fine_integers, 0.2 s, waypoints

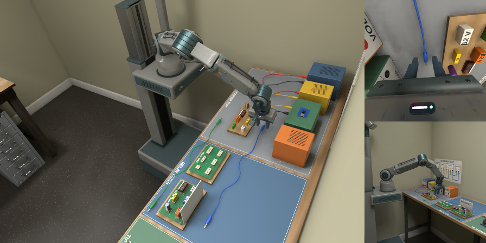R 631 -45 34, -2 26 -97, -100 -9 0, 34. Camera 977 -909 948, -52 52 -68, 78 61 -13
63080,-4520,3367,-21764,19953,2886,3413

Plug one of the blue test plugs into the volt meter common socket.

62960,-4673,1751,-21708,20019,2879,3413
